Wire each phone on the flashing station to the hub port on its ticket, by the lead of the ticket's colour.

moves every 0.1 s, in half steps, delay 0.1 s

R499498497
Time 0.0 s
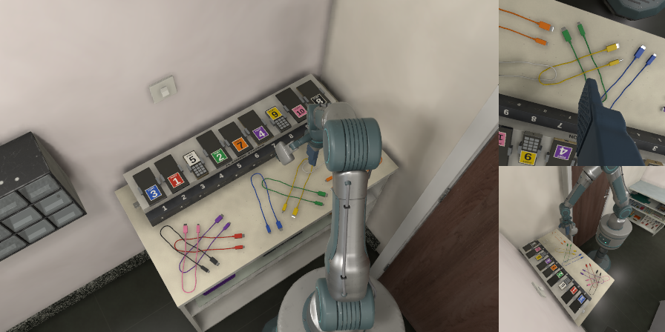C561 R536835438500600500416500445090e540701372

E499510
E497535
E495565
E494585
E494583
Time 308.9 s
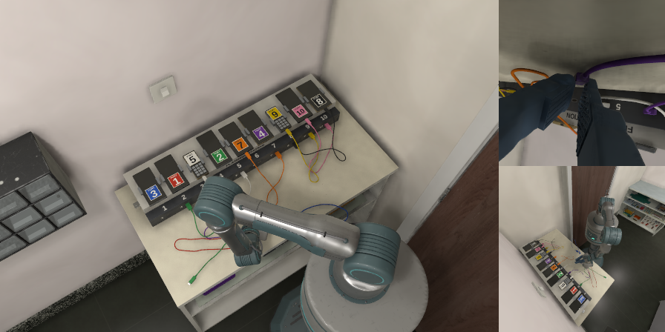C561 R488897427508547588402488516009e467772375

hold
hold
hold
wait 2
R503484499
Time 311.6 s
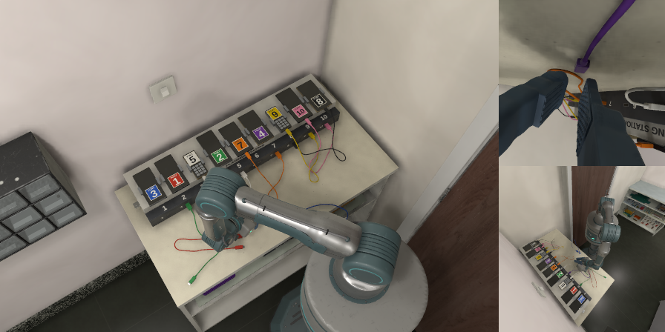C561 R492895427553550568426488567016e469767378

R504512498
R504508498
hold
R504502498500500500500
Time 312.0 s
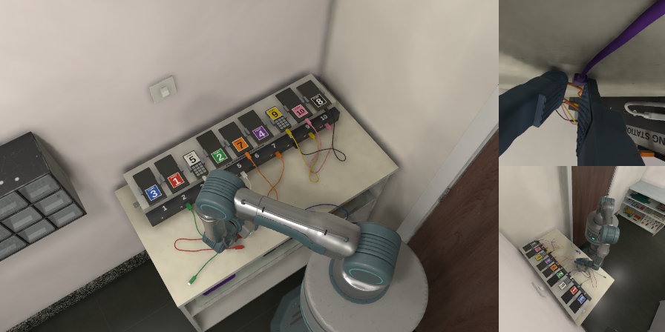C561 R492898427553551568427487567016e469770378

R504502498500500500491
hold
R504504498
hold
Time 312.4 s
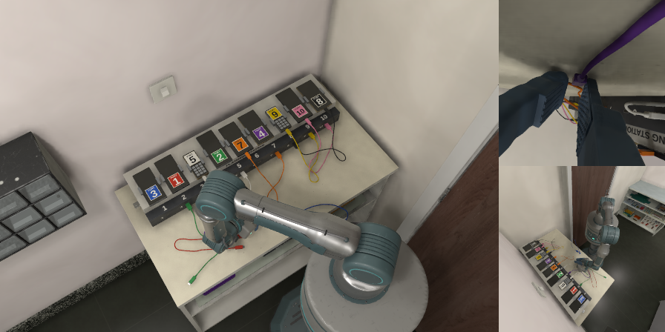C561 R492898427553550568427487567011e469770378

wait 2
R504504498498500500497
R504504498498500500497
R504504498498500502497
R504504498498500502497
R504500498
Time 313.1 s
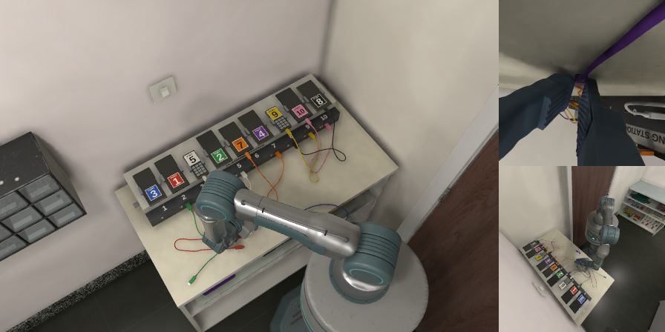C561 R492898427553550568427487567010e469771378

R504496498
R504488498
R504478498
R502472500
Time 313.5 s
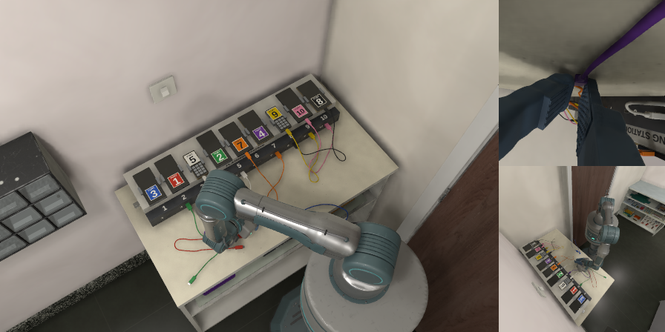C561 R492897427553551568427487567010e469769378

R502470500
R502474500
hold
hold
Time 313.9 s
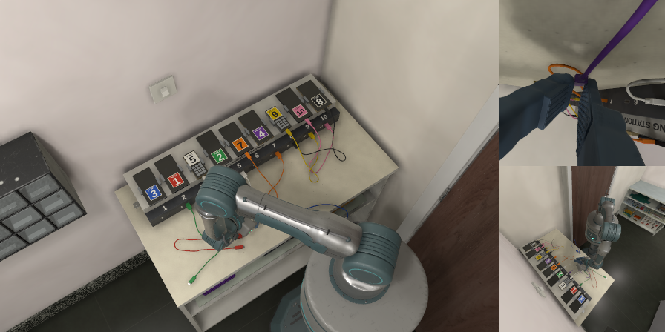C561 R492892427553551568427487567010e470764378

hold
R502482500500496500500
R502466500500490500500
R500440500500484500500
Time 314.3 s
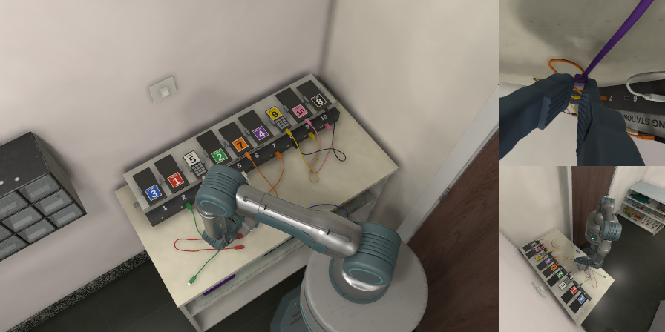C561 R492890427552551569425488565010e470763378

R502422502502478500500
R502404511502468500500
R508402526502458500500
R517424558502448500500
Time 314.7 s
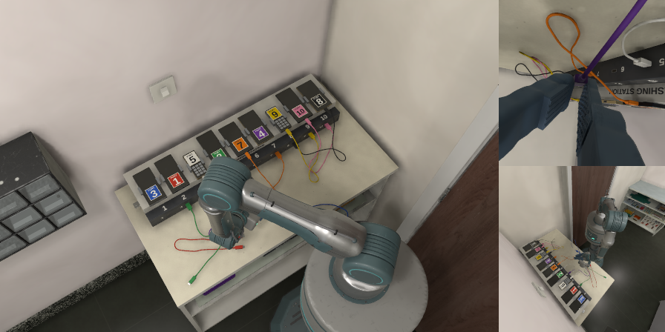C561 R491874428537551578414487550010e473748375

R528456584502440501500
R532484602502436501500
R534496605501434503500
R534500602501436503500
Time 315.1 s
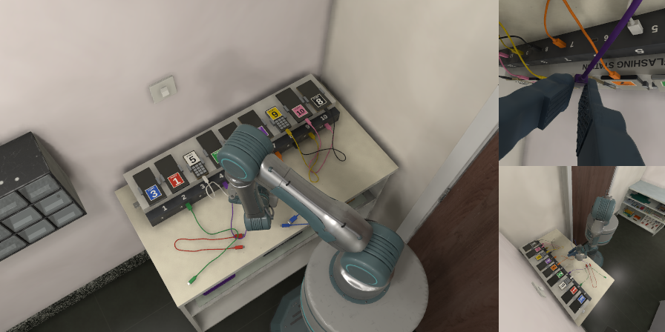C561 R496866446502551586401486510010e486737391

R535498597500436503500
R532500596500436503500
R531504594502436503500
R519520580501444502500
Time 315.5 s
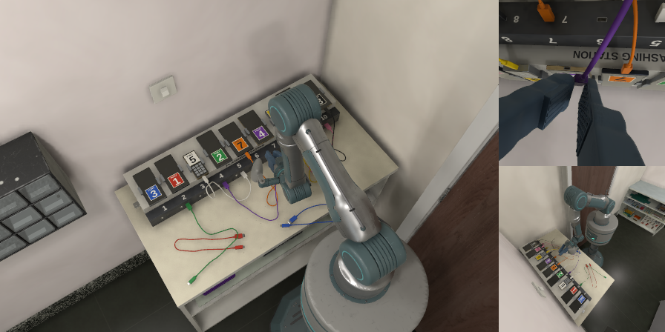C561 R502866466463551578407484467010e516738421

R501534563500456500500
R486528545500474500500
R484514529500488500500
R489502514
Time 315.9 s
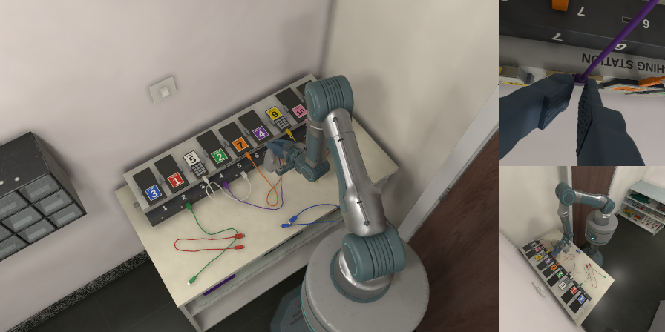C561 R501872478444550565419483443010e538743433

hold
hold
hold
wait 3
R497498497
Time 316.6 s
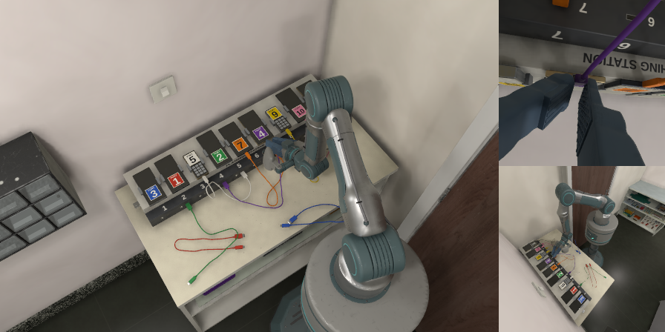C561 R501872479443550565420483443010e539744433

hold
hold
hold
R498502499
R494508500
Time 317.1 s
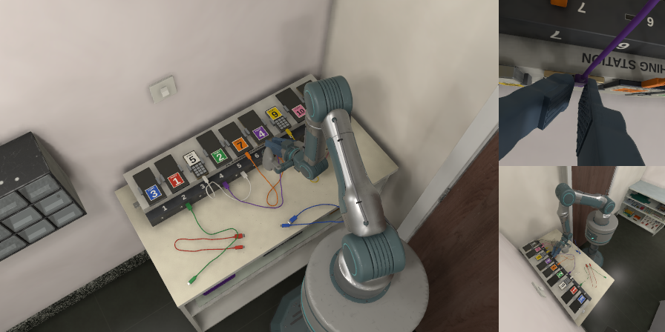C561 R500872479443550565420483443010e538744433

R494510500499500498500
R496506501
R498502501
R498498500
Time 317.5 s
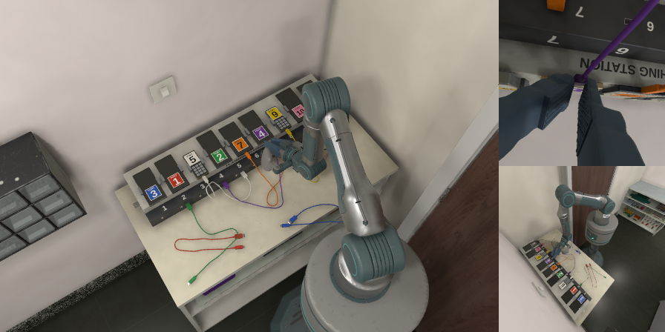C561 R499874479444551565420484443010e537745434

R497496503
R497496505500500502500
R501498506
R504498507
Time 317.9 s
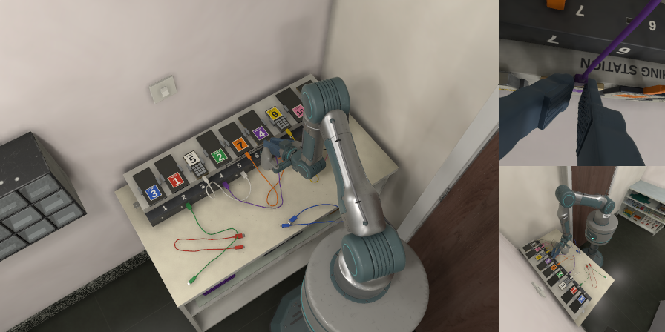C561 R499874480443551565420483443010e537746434

R500498506500500500500
R494496502
R491496504499502502500
R492496508499500504495
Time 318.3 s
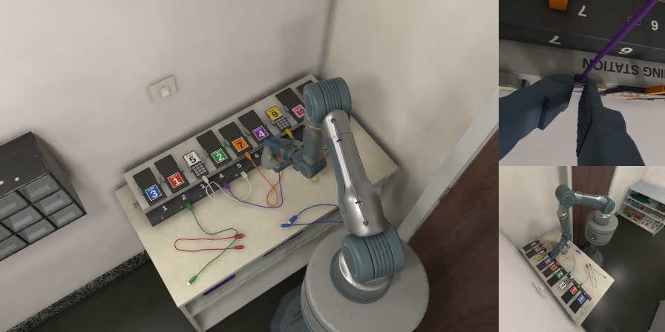C561 R499874481443551564420483443010e537746434

R491496513498500507500
R489496518498500507500
R485496520501500504500
R484496521504500499500
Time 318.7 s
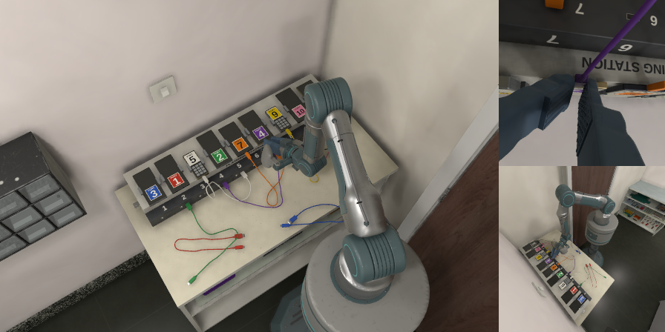C561 R498874481442551563420478444010e538746434

R483496519509500495500
R483496518510500493500
R486498518
R487498517
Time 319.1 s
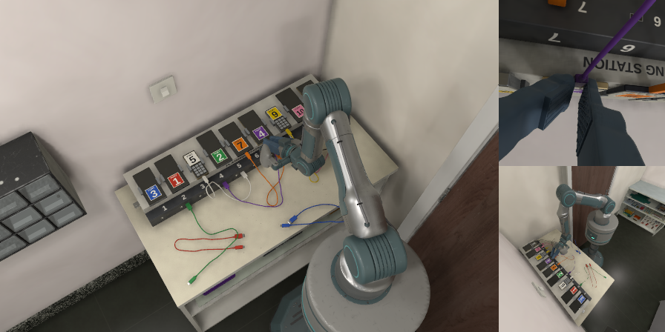C561 R498874482444553564419483444009e536745433

R491498510
R496498501
R500498498
R499498496
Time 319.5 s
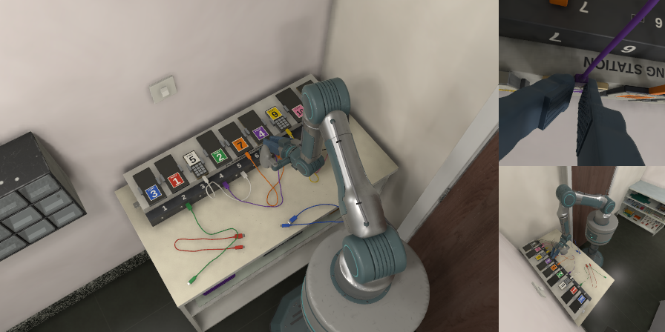C561 R498874482444552565419484443010e536745433

R499498496
hold
hold
R499498496502500500510
R499498494502500500507
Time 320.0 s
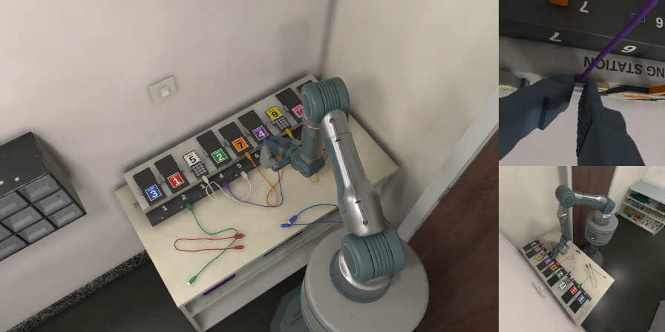C561 R498874482444551565419484443010e537746434

hold
hold
hold
R500496498
R503490495501498498504
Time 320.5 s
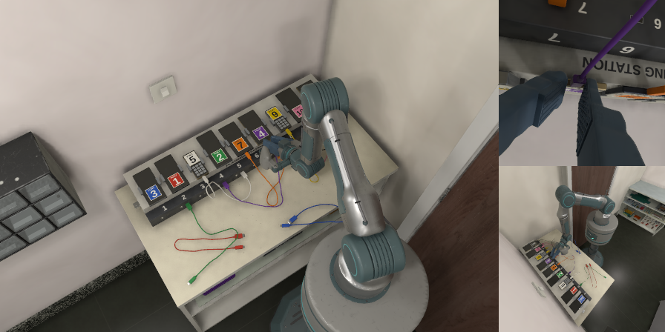C561 R498874481444551565419484443017e536746434

R512478491501496494500
R517466484505490483500
R517460476510480466500
R506468470513470455500
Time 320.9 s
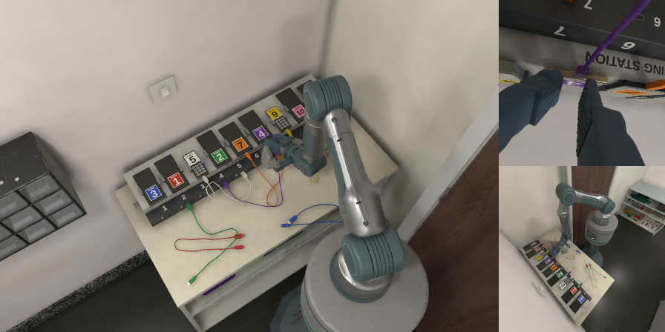C561 R500871480445553564420490440021e538741432

R493484471514462449500
R483500473514458448500
R479502475516456451500
R481502476515454452500
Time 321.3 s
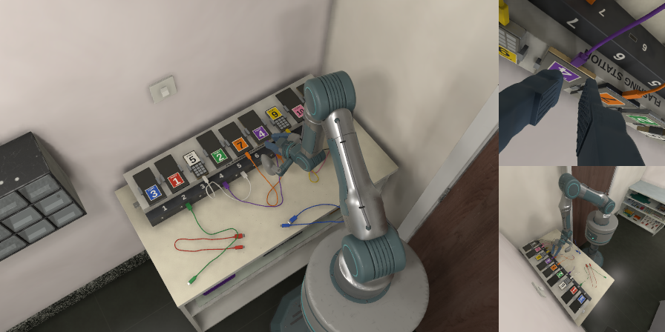C561 R500868475450565557440521423021e536730426

R483502473512452453500
R484500475512450453500
R482500475512448455500
R483502475511448457500
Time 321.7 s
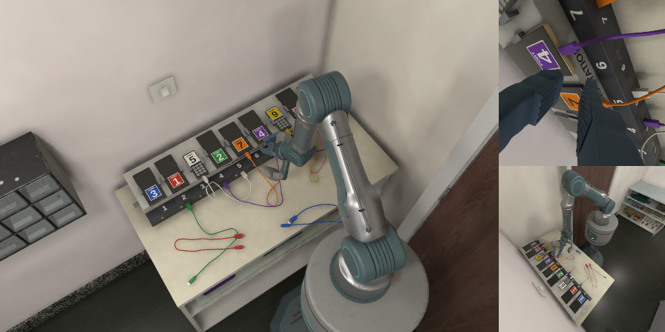C561 R496868470455576548480544412021e532725421

R483502475513448457500
R484500475512446458500
R483500475509444461500
R483500476508444461500
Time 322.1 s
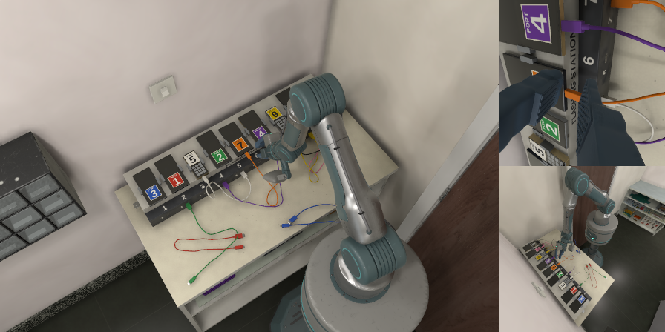C561 R492869465463584539528550418021e528722416

R484502476506444462500
R483500475506444462500
R485500477505442464500
R484500475503440465500
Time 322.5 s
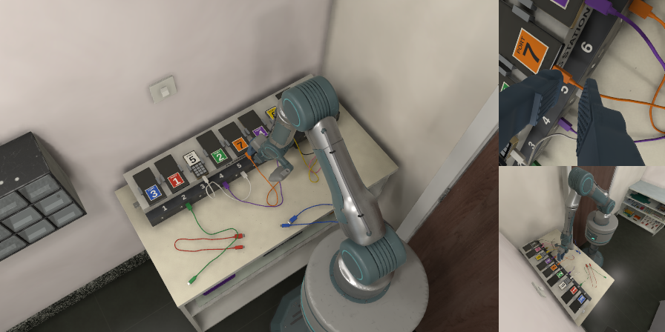C561 R489870461473592530570540441021e523720412

R485500476503440467500
R486500475502442467500
R484500475499442467500
R484502472496440468500
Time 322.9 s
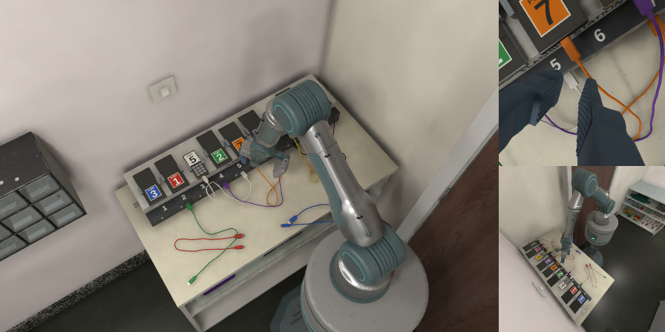C561 R486870456485596524595520478021e518720409

R485502473495438470500
R488510476494438470500
R490528481491442469500
R493552486490450471500
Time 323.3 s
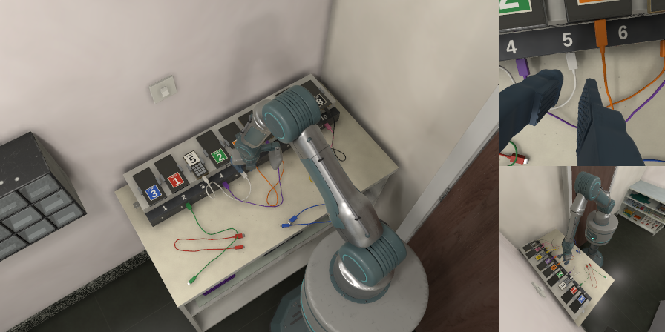C561 R483871451498599517598498521021e512722406

R498570491489460476500
R502568494489472483500
R503552497492484490500
R503528499496492496500
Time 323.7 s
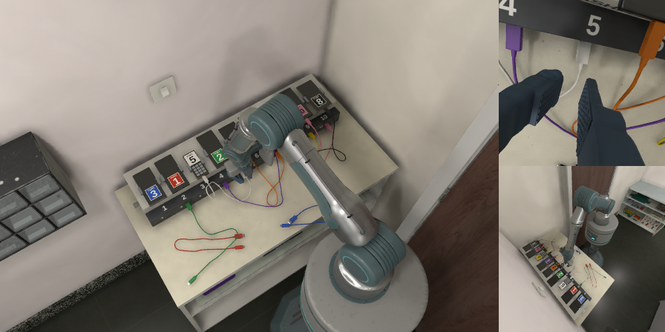C561 R481884449512599510585485550021e504735410

R503510499
hold
hold
hold
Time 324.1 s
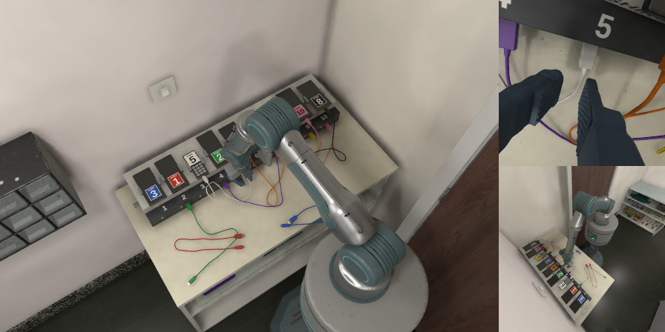C561 R482888449514599508583484553021e502739411

hold
hold
R504496500
hold
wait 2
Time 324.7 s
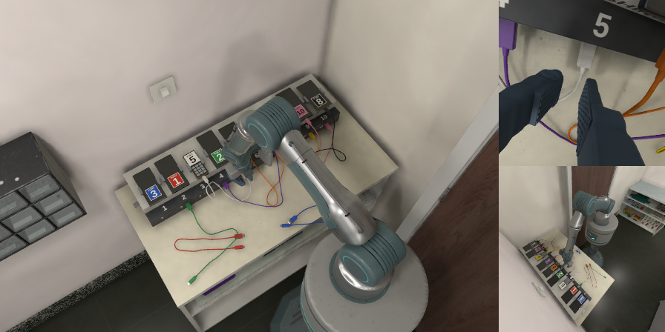C561 R482888450514599508583484553021e502738411

R503510499
R506524501
R508534502
R508534502
R506530501
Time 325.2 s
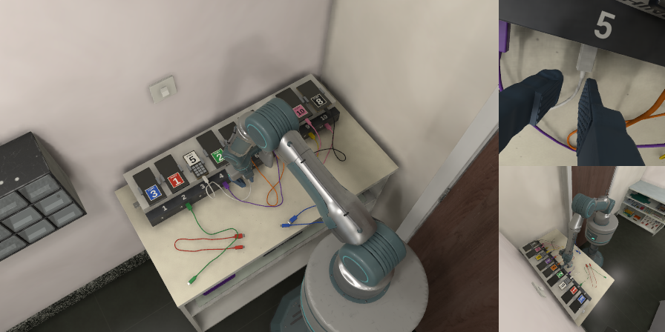C561 R483893450514599508583484553021e502742413

R504524500503500499479
R503512499
R499504497
R499498497
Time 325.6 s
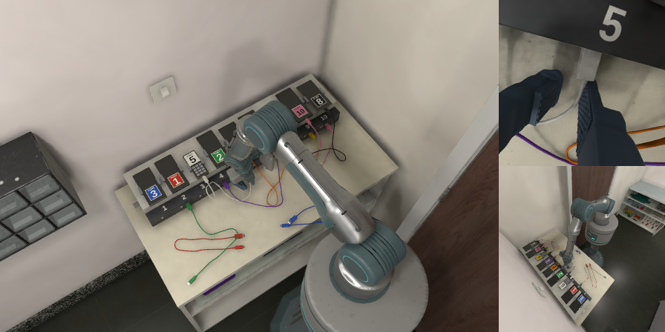C561 R483898450514599509583483553020e501747414

R498498499
R498498499
R497498501
R496498503
R494498506
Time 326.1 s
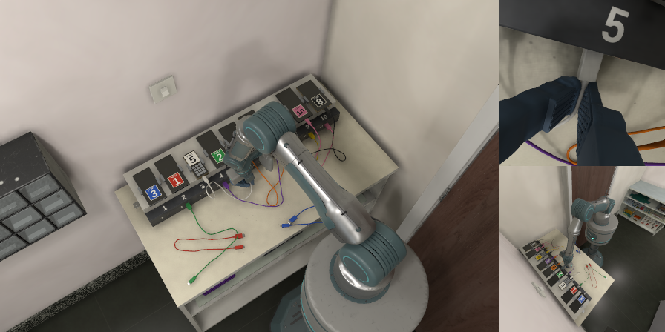C561 R483898450515598509583483553003e500747414

R492498511499498502500
R487498516
R484496521
R481496526
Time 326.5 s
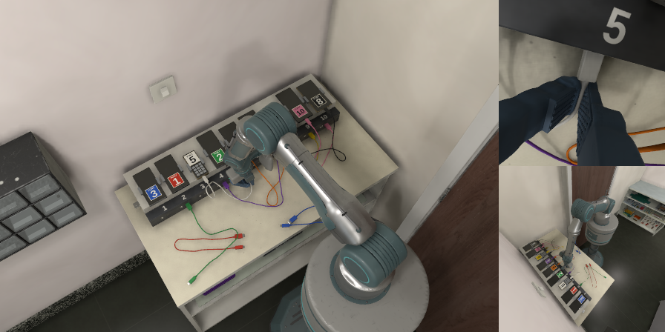C561 R483898450515599508583483554003e500748414

R481494526
hold
R481494526
R484494525
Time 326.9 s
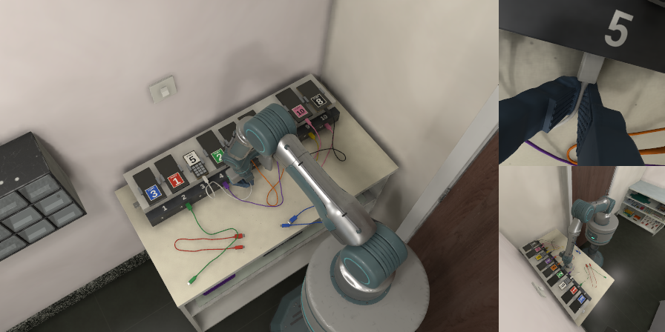C561 R483899450516599507583483554004e500749415

R491494518
R495494509
R497494505
R498494504
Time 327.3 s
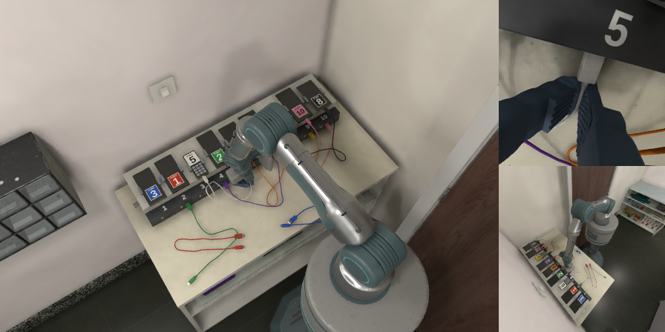C561 R483899450515599508583483554004e500748415

hold
hold
R498492504
hold
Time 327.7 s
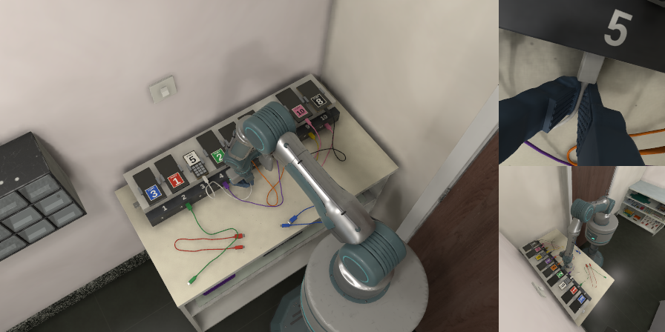C561 R483899450514599508583483554003e500748415

R497492505
R493492510
R490490515
R487490520
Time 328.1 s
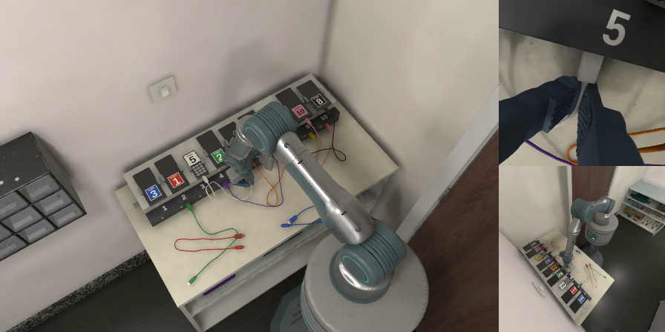C561 R483898450515599508583483554003e500747414

R482492525
R478492529
R477488531
R479486532
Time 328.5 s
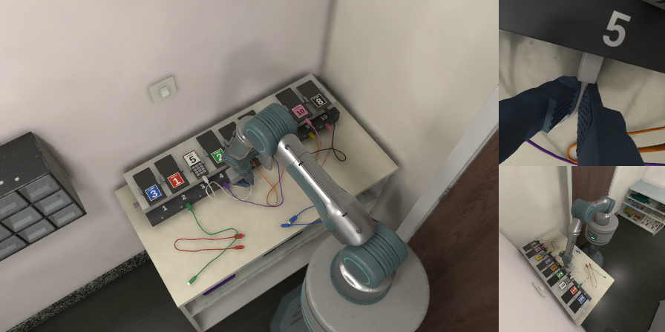C561 R483898450516598507583483554004e500748415

R480486533
R481490531
R486492522
R492494511
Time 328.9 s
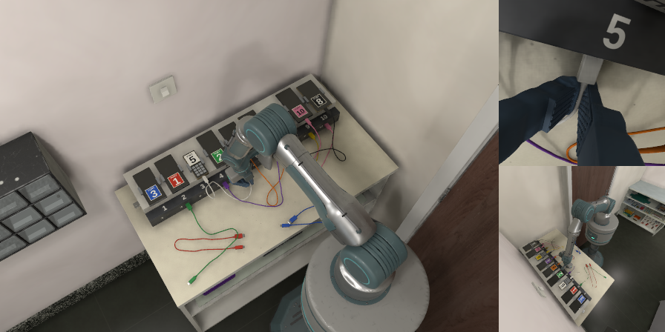C561 R483898450516598507582483554004e500749415

R497496505
R499496502
R499496502
hold
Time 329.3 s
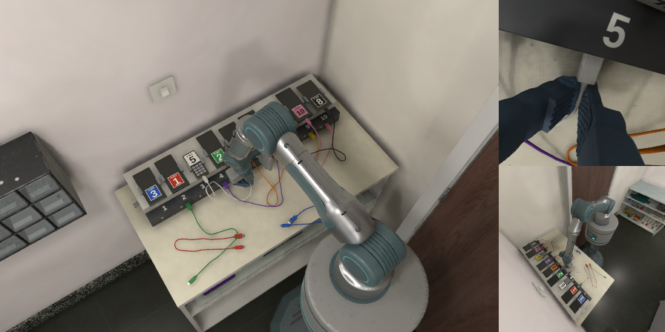C561 R483898450514599508583483554004e500747415

hold
R500496500
R504498497
R505498496
hold
R506498494
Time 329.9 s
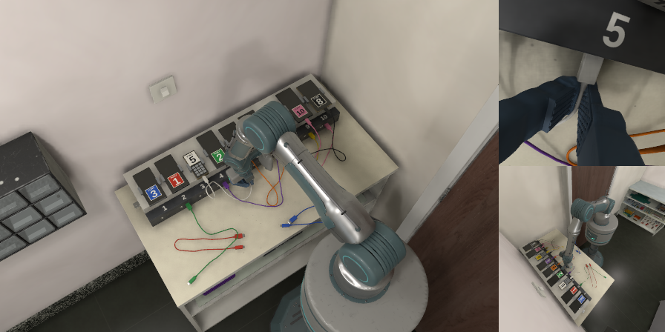C561 R483898450514599509583484554004e500747414

hold
hold
R504498497500500500515
R503498499
hold
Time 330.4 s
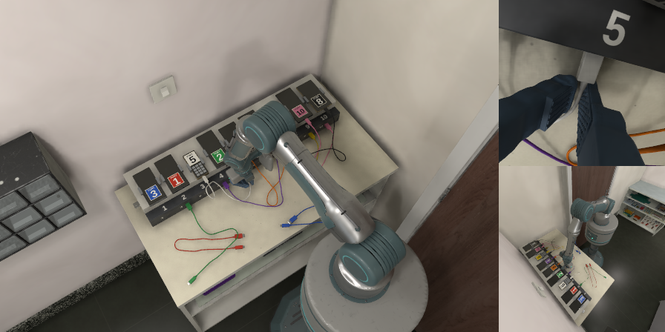C561 R483898450514599509583484554017e500747414

R502496501
R500484500504504502500
R496468498504508505500
R496442495507512508500
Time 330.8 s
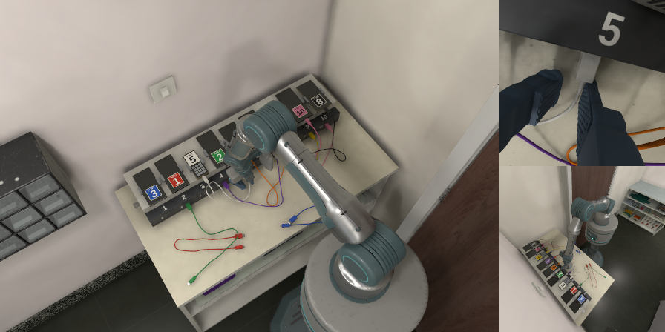C561 R482897451513599510584484552021e501746414

R496420495512518513495
R492402489514524516500
R488400482513530519500
R480418464511532522500
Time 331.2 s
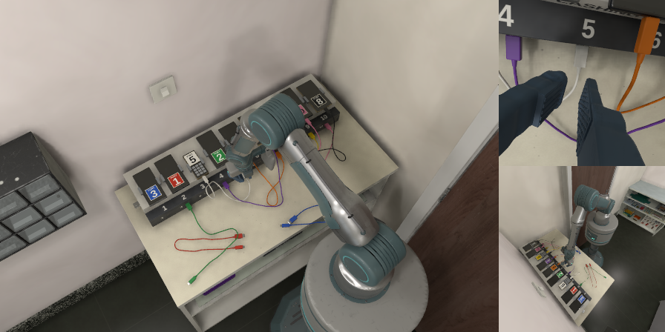C561 R481880449505598517592488538016e504732409

R471444444506532525500
R462472423499534525500
R458488410492536525500
R455498400487538526500
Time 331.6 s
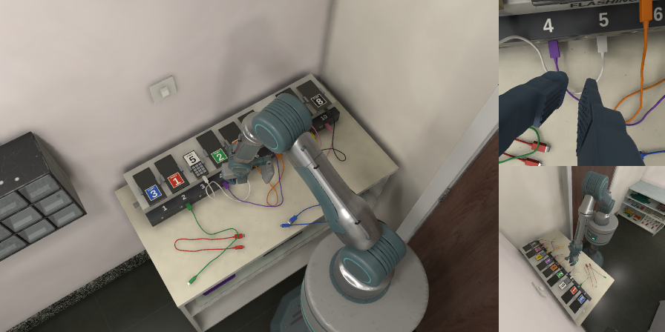C561 R474870437493598520599504515016e507719399

R456502396484538528500
R460502401484534525500
R467504408482530522500
R468506409481530521500
